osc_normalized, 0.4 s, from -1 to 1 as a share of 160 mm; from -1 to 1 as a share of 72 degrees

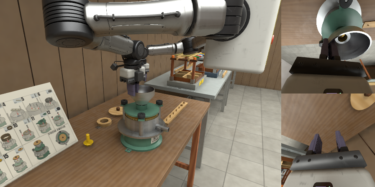R 555 -193 188, 1 1 -100, 62 79 2, 42. L 347 191 251, 0 0 -100, -23 -97 0, 6. Base. Camera -71 789 505, 50 -79 -34, -84 -54 1

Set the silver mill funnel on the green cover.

[0.000, 0.000, 0.000, 0.000, 0.000, 0.000, 0.11, 0.000, 0.002, -0.023, 0.000, 0.000, 0.000, 1.00, 0.000, 0.000, 0.000]
